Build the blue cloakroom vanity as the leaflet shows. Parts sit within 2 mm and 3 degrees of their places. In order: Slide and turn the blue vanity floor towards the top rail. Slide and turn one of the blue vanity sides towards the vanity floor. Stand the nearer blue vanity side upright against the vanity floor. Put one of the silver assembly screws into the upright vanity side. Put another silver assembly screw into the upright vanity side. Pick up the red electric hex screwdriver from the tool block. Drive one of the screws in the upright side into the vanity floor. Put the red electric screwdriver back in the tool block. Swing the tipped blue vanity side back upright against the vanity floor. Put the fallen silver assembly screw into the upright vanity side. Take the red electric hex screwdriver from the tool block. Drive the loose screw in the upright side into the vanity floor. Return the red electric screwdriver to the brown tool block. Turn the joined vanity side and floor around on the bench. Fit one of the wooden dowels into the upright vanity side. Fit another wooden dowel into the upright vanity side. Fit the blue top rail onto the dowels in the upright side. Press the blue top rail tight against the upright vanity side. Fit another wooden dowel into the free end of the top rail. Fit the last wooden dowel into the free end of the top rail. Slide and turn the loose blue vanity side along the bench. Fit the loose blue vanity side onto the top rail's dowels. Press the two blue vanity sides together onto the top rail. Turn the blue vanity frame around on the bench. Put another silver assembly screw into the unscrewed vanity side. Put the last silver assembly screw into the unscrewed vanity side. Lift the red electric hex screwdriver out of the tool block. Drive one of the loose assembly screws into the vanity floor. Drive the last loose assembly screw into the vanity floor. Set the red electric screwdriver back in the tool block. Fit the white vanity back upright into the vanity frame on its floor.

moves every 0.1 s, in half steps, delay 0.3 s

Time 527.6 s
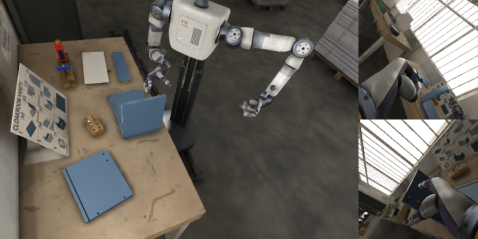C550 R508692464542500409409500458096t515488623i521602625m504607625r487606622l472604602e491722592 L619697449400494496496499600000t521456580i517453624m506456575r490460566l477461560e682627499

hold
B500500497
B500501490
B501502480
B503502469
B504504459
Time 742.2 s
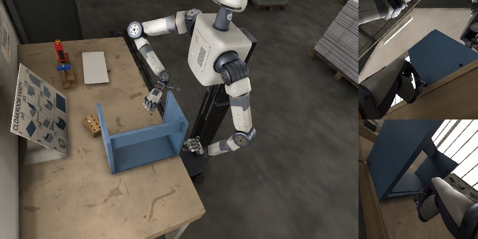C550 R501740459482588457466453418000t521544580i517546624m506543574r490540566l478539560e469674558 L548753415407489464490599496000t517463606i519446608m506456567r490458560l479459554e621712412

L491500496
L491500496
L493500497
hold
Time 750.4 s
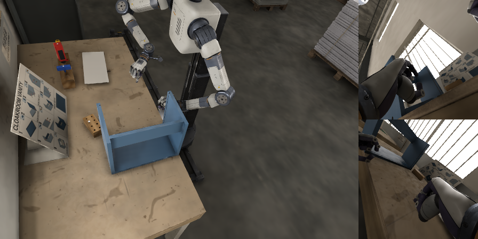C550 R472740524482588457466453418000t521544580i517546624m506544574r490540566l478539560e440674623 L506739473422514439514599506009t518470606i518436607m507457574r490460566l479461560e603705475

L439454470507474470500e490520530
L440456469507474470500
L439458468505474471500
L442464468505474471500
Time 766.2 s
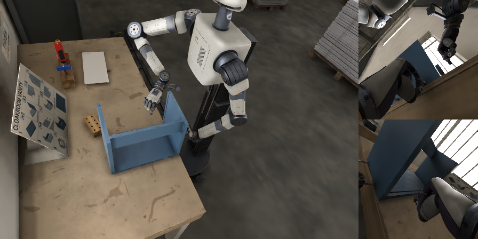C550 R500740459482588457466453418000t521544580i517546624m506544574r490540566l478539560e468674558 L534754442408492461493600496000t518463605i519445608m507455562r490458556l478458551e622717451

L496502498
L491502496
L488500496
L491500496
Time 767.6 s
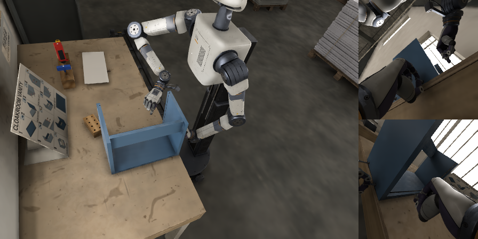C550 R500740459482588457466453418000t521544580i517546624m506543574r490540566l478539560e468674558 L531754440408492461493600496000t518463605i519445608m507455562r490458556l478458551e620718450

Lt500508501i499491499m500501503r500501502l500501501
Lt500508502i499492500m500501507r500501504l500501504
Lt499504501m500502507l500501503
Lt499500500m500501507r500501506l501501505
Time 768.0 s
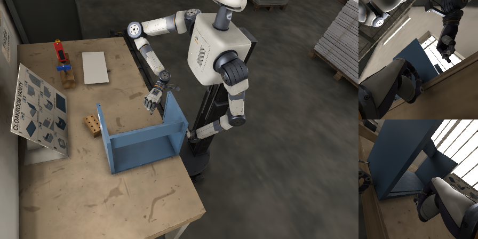C550 R500740459482588457466453418000t521544580i517546624m506544574r490540566l478539560e468674558 L530754440409492460493600496002t518466605i518442608m507455563r490458556l478458551e620718450

Lm500500505l500500503
Lt500499500r500501505l500500503
Lr500500502
Lr500500502
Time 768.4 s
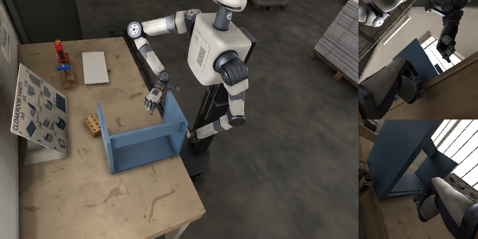C550 R500740459482588457466453418000t521544580i517546624m506544574r490540566l478539560e468674558 L530754440409492460493600496009t517471606i518436608m507457572r490459562l478460556e620718450

L508500502l501500501
L523500509m499500501
L538500516
L549500521l500501501
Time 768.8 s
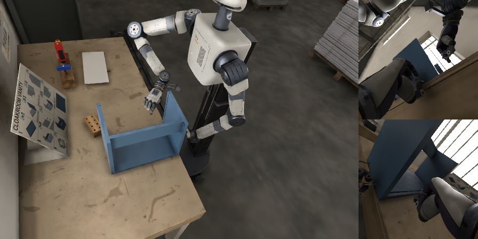C550 R500740459482588457466453418000t521544580i517546624m506544574r490540566l478539560e468674558 L531754440409492460493600496009t517470607i518435608m507457573r490460566l478460558e621718450

L558500525
L567500531
L557500526
L531500516
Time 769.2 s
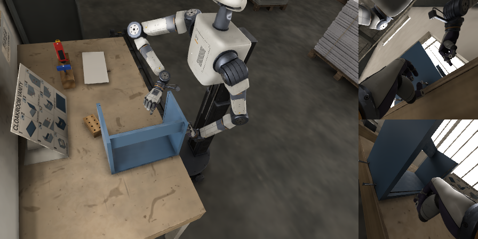C550 R500740459482588457466453418000t521544580i517546624m506544574r490540566l478539560e468674558 L540754444409492460493600496009t517470606i518435608m506457574r490460566l479461559e626715452

hold
hold
L499500498
hold
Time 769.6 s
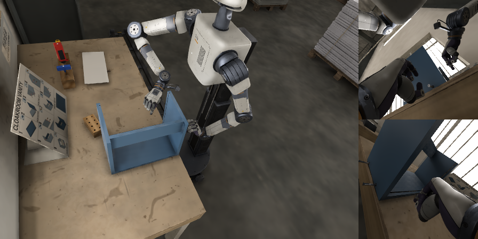C550 R500740459482588457466453418000t521544580i517546624m506544574r490540566l478539560e468674558 L548754448409492460493600496009t517470606i518435608m506457574r490460566l478461560e629713454

B500496500
B500490500
B500481501
B501473502
B501466502
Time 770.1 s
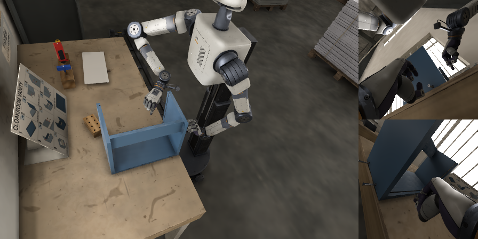C550 R500740460482588457466453418000t521544580i517546624m506543574r490540566l478539560e468674560 L548754448409492460493600496009t517470606i518435608m506457574r490460566l478461560e629713455

B501460502
B502453502
B502447502
B501442503
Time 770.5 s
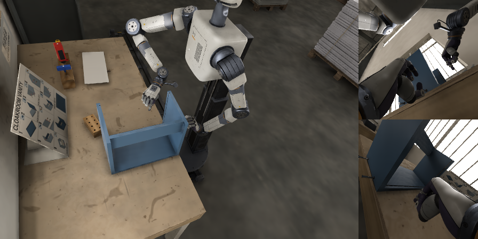C550 R496740470482588457466453418000t521544580i517546624m506544574r490540566l478539560e462674571 L543754459409492460493600496009t517470606i518435608m506457574r490460566l478461560e624713467

B501438503
B502433503
B502431503
B501429504
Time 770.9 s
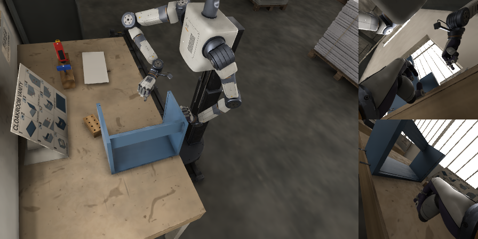C550 R487740490483588457467453418000t521544580i517546624m506544574r490540566l478539560e452674592 L534754480409492459493600496009t517470606i518435608m506457574r490460566l478461560e614713490

B501427504
B501425504
B500425504
B500426504
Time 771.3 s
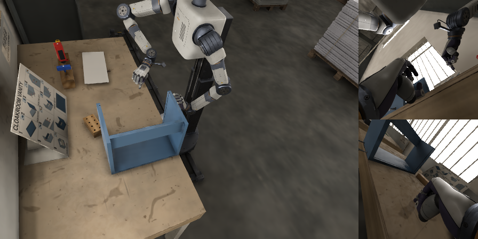C550 R475740517483588456468453418000t521544580i517546624m506544574r490540566l478539560e440674619 L523754506409492458493600496009t517470606i518435608m506457574r490460566l478461560e603713518

B501428503
B500431503
B499435503
B500438503
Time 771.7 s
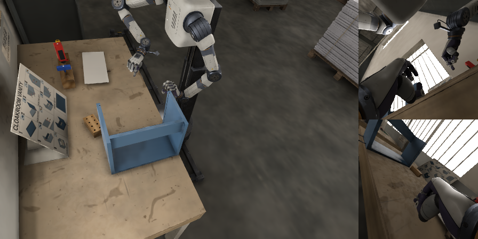C550 R464740545484588456469453417000t521544580i517546624m506544574r490540566l478539560e427674646 L511754535410492457493600496009t517470606i518435608m506457574r490460566l478461560e591713547

B500443503
B500448503
B500455502
B499461502
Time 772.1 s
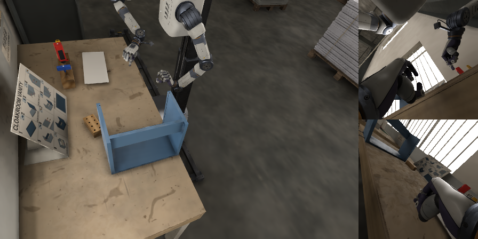C550 R453740569484588456470453417000t521544580i517546624m506544574r490540566l478539560e416674669 L501754560410492457493600496009t517470606i518435608m506457574r490460566l478461560e581713572

B499468502
B500475501
B500483501
B500490500
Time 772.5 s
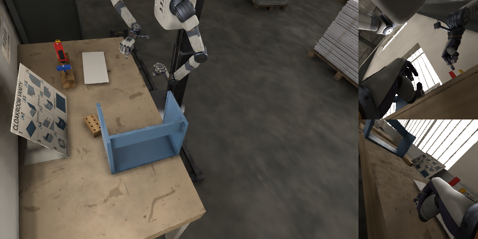C550 R446740586485588456470453417000t521544580i517546624m506544574r490540566l478539560e409674684 L494754577411492456493600496009t517470606i518435608m506457574r490460566l478461560e574713588

hold
hold
hold
hold
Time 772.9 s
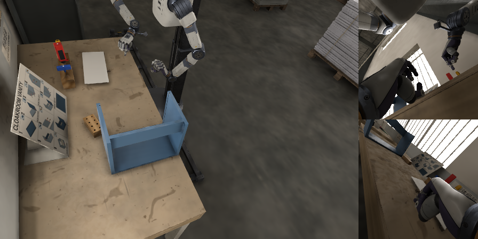C550 R443740592485588456470453417000t521544580i517546624m506543574r490540566l478539560e406674689 L491754583411492456493600496009t517470606i518435608m506457574r490460566l478461560e572713592

hold
hold
Lt501502503i499498504m500500503
Lt501512513i498485515m499497519r500502511l500500502
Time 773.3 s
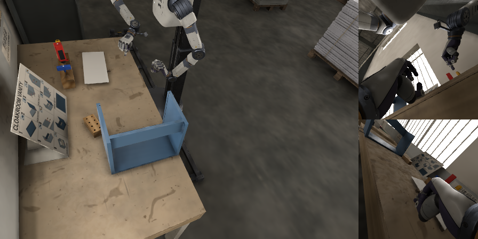C550 R444740591484588456470453417000t521544580i517546624m506544574r490540566l478539560e407674689 L492754582411492456493600496009t517470606i518435608m506457574r490460566l478461560e572713592

Lt500527517i500471517m498476541r498491537l501501522
Lt500535512i504466509m499453544r497457553l498480545
Lt499528504i504478501m499442528r496439540l492445541
Lt497514500i504490499m500464509r499447516l492440520
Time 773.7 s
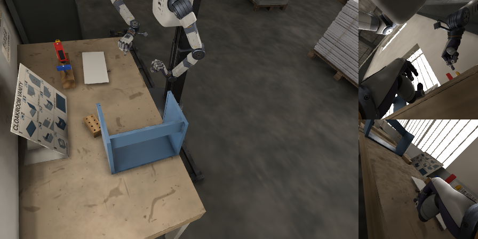C550 R444740591484588456470453417000t521544580i517546624m506543574r490540566l478539560e407674689 L491754582411492456493600496022t518478616i516424620m505457587r490462574l479462562e572713592

Lt497506499i502496500m500481501r501472500l496461499
Lm500493500r501488498l500484495
Ll501493496
L499498498t500495501i500504501m500504500r500504500l500502501
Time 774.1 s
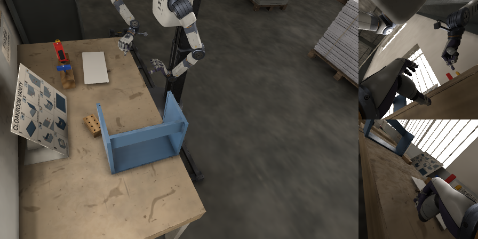C550 R443740591484588456470453417000t521544580i517546624m506544574r490540566l478539560e407674689 L491754582411492456493600496096t516510624i521395624m504399625r487401623l472407607e572713592

L487486494495500496500t500487502i500512501m500512500r500512500l500510505
L473470487487498491500t500485501r500512500l500510504
L454446477479498485500t500488500i500508499m500511500r500511500l500505502e536482460
L440430469474498481500t500498500i500506499m500505500r500505500l500501500e543478437
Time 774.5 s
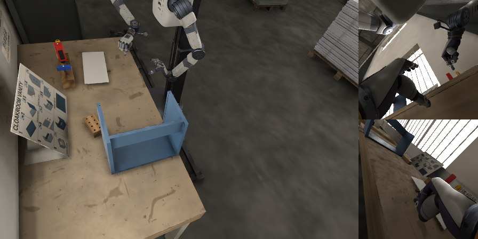C550 R443740591484588456470453417000t521544580i517546624m506543574r490540566l478539560e407674689 L491753582411492456493600496095t515509624i521399626m504397626r487397622l472402606e573713592

L430424464470498479500t500497500i500503500m500505500r500505500e539480442
L423428464467496478500t500497500i500499500m500500499e525486461
L419436466467496478500t500492500i500500501m500501500
L415444466466498476500t500501500i500500499
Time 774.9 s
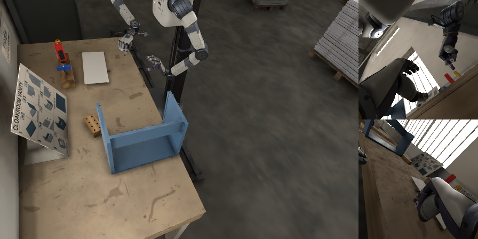C550 R443740591484588456470453417000t521544580i517546624m506544574r490540566l478539560e407674689 L481742577410495456504598481071t515496625i521411625m504409626r487410622l473412610e581709583

L415454466466498476500t500498500i500504500m500503500
L411460464466498476500t500501500i500497500m500501500
L408464464469496477500t500496500i500499501m500501500
L406466465469496477500t500502500i500501500
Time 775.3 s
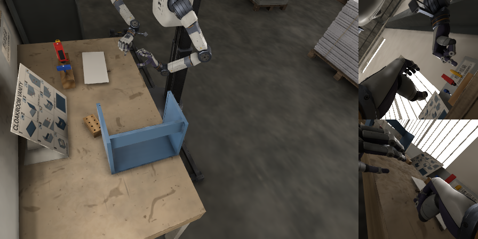C550 R443740591484588456470453417000t521544580i517546624m506543574r490540566l478539560e407674689 L465730570411499455519589459066t515492625i521412625m504411625r488412622l473414610e581709577

L406468467469498477500m500501500
L404470468467498478500
L404474471467498478500
L397478473469496477500
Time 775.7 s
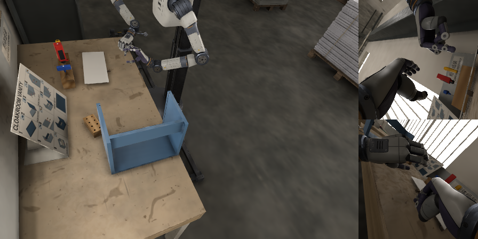C550 R444740591484588456470453417000t521544580i517546624m506544574r490540566l478539560e407674689 L446723564412502452534574442065t515492625i521412626m504412625r488412622l473414610e573713572

L393484478469496477500
L389490483469498477500
L387496486469498477500
L386500485470498479500
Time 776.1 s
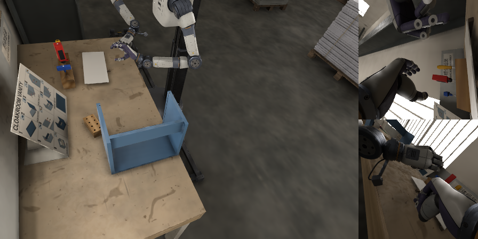C550 R444740591484588456470453417000t521544580i517546624m506544574r490540566l478539560e407674689 L427718558414504450545553428066t515494625i521413626m504413625r488412622l473414610e559719565

L385502487472498478500
L384502488472498478500
L384502486472498478500
L385502479472498478500
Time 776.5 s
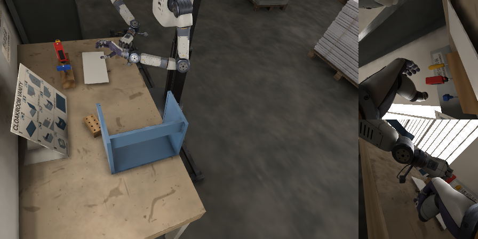C550 R443740591484588456470453417000t521544580i517546624m506544574r490540566l478539560e407674689 L405717555415506447552530420066t515494625i521413626m504413625r488412622l473414610e537721556

L392500464474498481500
L399500453477498482500
L422502452481498486500
L444500460487498491500
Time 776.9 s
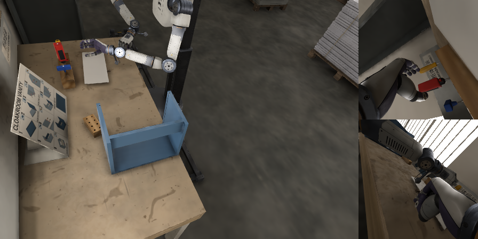C550 R443740591484588456470453417000t521544580i517546624m506543574r490540566l478539560e407674689 L382718552417507444556505417066t515494625i521413626m504413625r488412622l473414610e513717547

L470500479494500494500
hold
L500500500
hold
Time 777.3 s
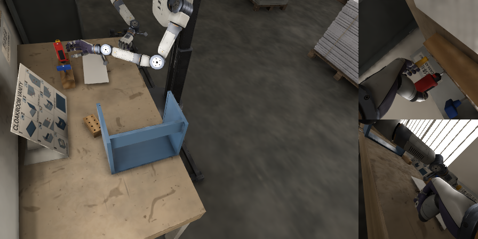C550 R443740591484588456470453417000t521544580i517546624m506544574r490540566l478539560e407674689 L367718543419507442558491419066t515494625i521413626m504413625r488412622l473414610e500709541

hold
L480500487
L461500472
L452498466
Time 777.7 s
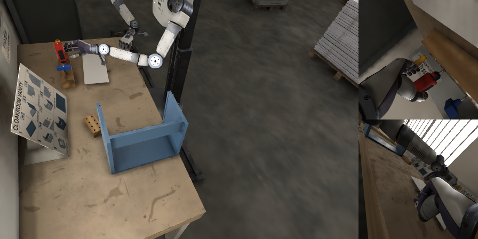C550 R444740591484588456470453417000t521544580i517546624m506544574r490540566l478539560e407674689 L367718543419507442557490419066t515494625i521413626m504413625r488412622l473414610e500708540

L454500468
L459500469
L460500471
L461500472
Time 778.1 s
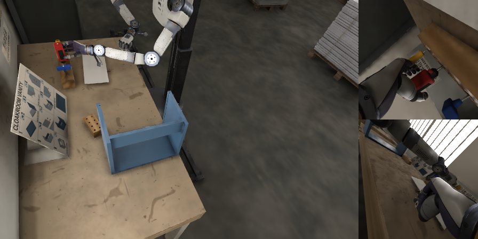C550 R443740591484588456470453417000t521544580i517546624m506543574r490540566l478539560e407674689 L358718537419507442557490419066t515494625i521413626m504413625r488412622l473414610e492703538

L462500474
L477500482
hold
hold
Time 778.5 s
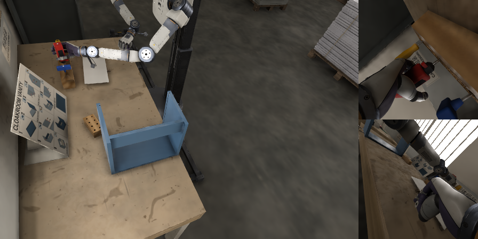C550 R444740591484588456470453417000t521544580i517546624m506544574r490540566l478539560e407674689 L350718532419507442557490419066t515494625i521413626m504413625r488412622l473414610e484697538

hold
hold
L500502500t500497500i500503500m500505500r500505500l499500499
Ll499500499
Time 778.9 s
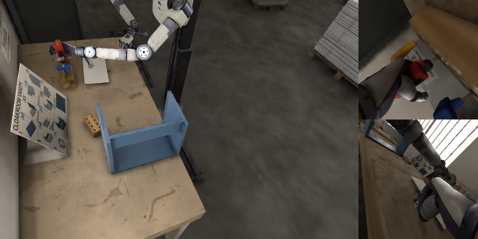C550 R444740591484588456470453417000t521544580i517546624m506544574r490540566l478539560e407674689 L349718531419507442557490419066t515494625i521413626m504413625r488412622l473414610e482696538

Li500504500m500505500r500505500
Lt500497500i500503500m500505500r500505500
Lt500497500i500504500m500505500r500505500l499497498
Lt500497500i500504500m500505500r500505500l499497498
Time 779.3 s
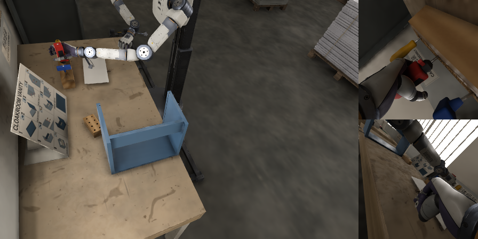C550 R443740591484588456470453417000t521544580i517546624m506544574r490540566l478539560e407674689 L349718531419507442557490419059t515491625i521416626m504418625r488417622l473417611e482696538

Lt500496500i500505500m500505500r500505500l499492498
Lt500496500i500505500m500505500r500505500
Lt500496500i500505500m500505500r500505500
Lt500495500i500506500m500505500r500505500
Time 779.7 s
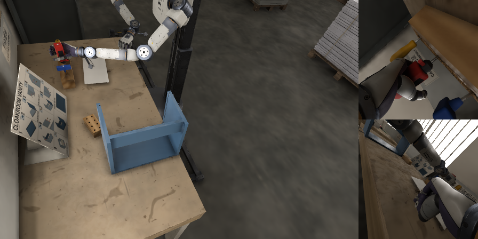C550 R443740591484588456470453417000t521544580i517546624m506544574r490540566l478539560e407674689 L349718531419507442557490419050t515487625i521421626m504424625r488423622l473416611e482696538

Lt500495500i500506500m500505500r500505500
Lt500495500i500506500m500505500r500505500
Lt500495500i500507500m500505500r500505500
Lt500495500i500507500m500505500r500505500
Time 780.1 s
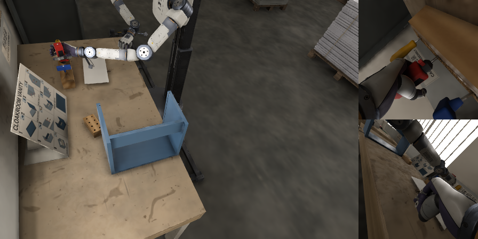C550 R443740591484588456470453417000t521544580i517546624m506543574r490540566l478539560e407674689 L349718531419507442557490419038t515482625i521428626m504430625r488430622l472409609e482696538

Lt500495500i500507500m500505500r500505500
Lt500495500i500507500m500505500r500505500
Lt500494500i500502500m500505500r500505500
Lt500499500m500505500r500505500
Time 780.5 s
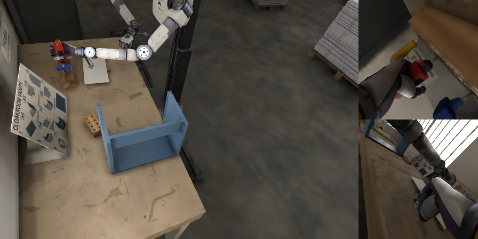C550 R443740591484588456470453417000t521544580i517546624m506544574r490540566l478539560e407674689 L349718531419507442557490418024t515476625i521436626m504437626r488436622l472409609e482696538

Li500500499m500505500r500505500
Lm500506499r500505500
Lm500506499r500506500
Lt500497499i500501500m499500500r500503500
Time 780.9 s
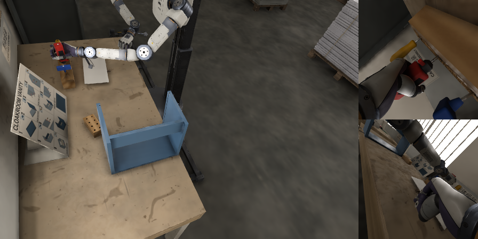C550 R444740591484588456470453417000t521544580i517546624m506543574r490540566l478539560e407674689 L349718531419507442557490419019t515474625i521438626m504443626r488442622l472409609e482696538

Lt501485496i500508498m500501499
Lt502473491i499514495m500504497l500501500
Lt503469487i499518493m501507496l501502501
Lt503474489
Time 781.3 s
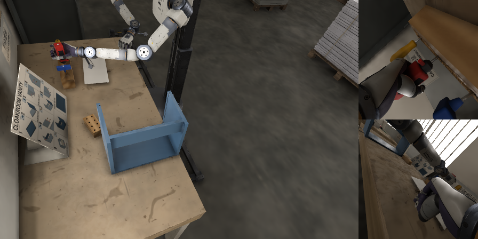C550 R443740591484588456470453417000t521544580i517546624m506544574r490540566l478539560e407674689 L349718531419507442557490419013t515470624i521439625m504447625r488447622l472409609e482696538

L500500500498500501500t503478491i499517493l500503501
Li499515495l500502501
Li500515495
Ll501499500
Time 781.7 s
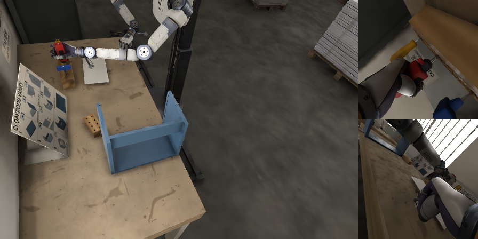C550 R443740591484588456470453417000t521544580i517546624m506543574r490540566l478539560e407674689 L349718531419507442557490419001t516463621i521442624m505453621r488447622l472411609e482696538

L500496500i499516494
L500488500
L500472500
L500452500
L501442502
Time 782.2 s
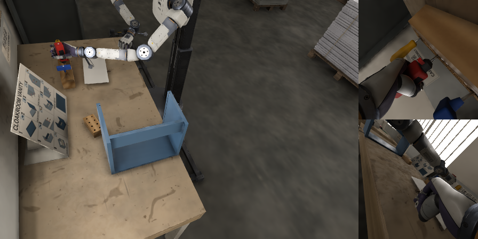C550 R443740591485588456470453417000t521544580i517546624m506544574r490540566l478539560e407674689 L349717531419507442557490419001t516464622i520442623m505453621r488447622l472411609e483696538

L501440502
L501438502502500499500t501479492i500515495
L505438504e503478475
L513432506504498500500e512490481
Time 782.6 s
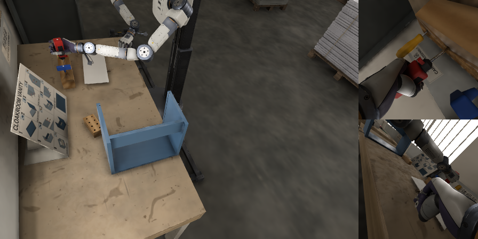C550 R443740591484588456470453417000t521544580i517546624m506543574r490540566l478539560e407674689 L349707531419506442557490419001t516464621i520442623m505453621r488447622l472411609e483693533

L529430508508494502500e521508489
L544428505517486504500e529524498
L555432501523480507500e534538512
L560434497526476507500e529544524
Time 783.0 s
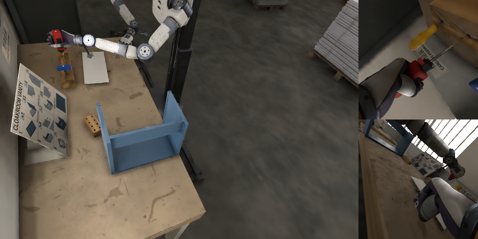C550 R443740591485588456470453417000t521544580i517546624m506544574r490540566l478539560e407674689 L352695532420508441559492419001t515464622i521442624m505453621r488447622l472411609e485691529

L561434495529474508500l500499500e524542530
L561436495529474508500
L560436493529474508500
L561436495528474506500
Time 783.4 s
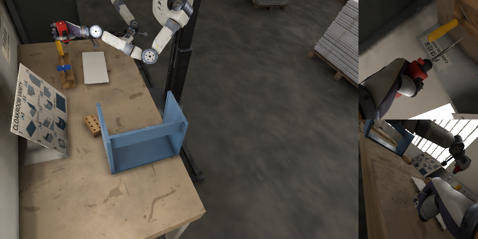C550 R443740591485588456470453417000t521544580i517546624m506544574r490540566l478539560e407674689 L364682531429516432570508429001t515464622i521442624m505453621r488447622l472411609e491698532

L561434495528474506500t502480493l500499500
L559434496529474508500
L559438496529474508500
L552444496525478506500
